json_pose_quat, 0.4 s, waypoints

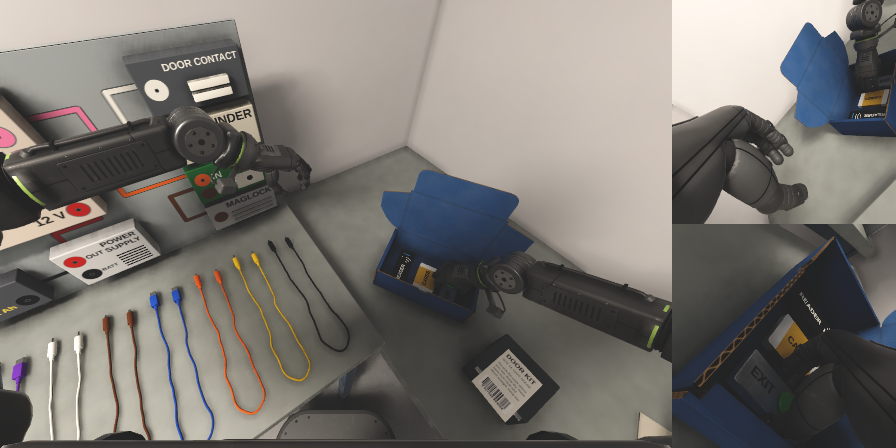R 447 -305 20, 13 -21 -97, 48 87 -13, 36, tips 12 13 105, 17 62 106, 3 61 105, -10 57 102, -23 56 92. L 528 87 305, 14 -16 -98, -39 90 -20, 29, tips 12 -18 104, 18 -60 105, 3 -60 105, -11 -61 102, -23 -63 92. Base. Head 0 50. Camera 130 1 666, 64 0 -77, 0 -100 0
{"right": {"position": [0.447, -0.305, 0.020], "rotation": [0.087, 0.242, 0.962, -0.088], "gripper": 0.036, "thumb": [0.012, 0.013, 0.105], "index": [0.017, 0.062, 0.106], "middle": [0.003, 0.061, 0.105], "ring": [-0.010, 0.057, 0.102], "little": [-0.023, 0.056, 0.092]}, "left": {"position": [0.528, 0.087, 0.305], "rotation": [0.052, -0.205, 0.973, -0.094], "gripper": 0.029, "thumb": [0.012, -0.018, 0.104], "index": [0.018, -0.060, 0.105], "middle": [0.003, -0.060, 0.105], "ring": [-0.011, -0.061, 0.102], "little": [-0.023, -0.063, 0.092]}, "base": [0.000, 0.000, 0.000], "head": [0.000, 0.872]}

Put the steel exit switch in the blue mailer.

{"right": {"position": [0.452, -0.295, 0.064], "rotation": [0.090, 0.240, 0.964, -0.068], "gripper": 0.045, "thumb": [0.013, 0.009, 0.105], "index": [0.017, 0.070, 0.106], "middle": [0.003, 0.069, 0.105], "ring": [-0.010, 0.069, 0.102], "little": [-0.023, 0.069, 0.092]}, "left": {"position": [0.548, -0.023, 0.341], "rotation": [-0.047, -0.298, 0.943, -0.137], "thumb": [0.013, -0.018, 0.104], "index": [0.018, -0.061, 0.105]}}
